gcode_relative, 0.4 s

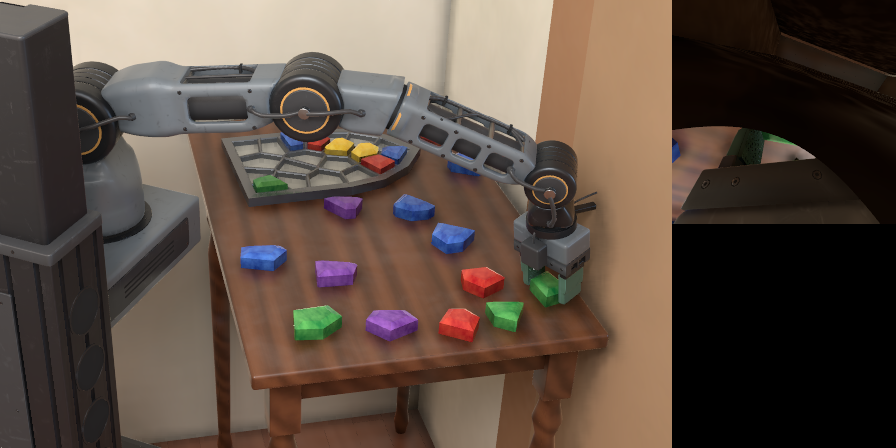R 253 -634 804, 17 -9 -98, -45 -89 1, 54. Base. Camera -1126 -833 1680, 81 31 -50, 38 -93 3

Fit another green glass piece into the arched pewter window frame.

G91 G1 X-0.1 Y-0.2 Z14.2 A0.0 B0.0 C0.0 S46.0
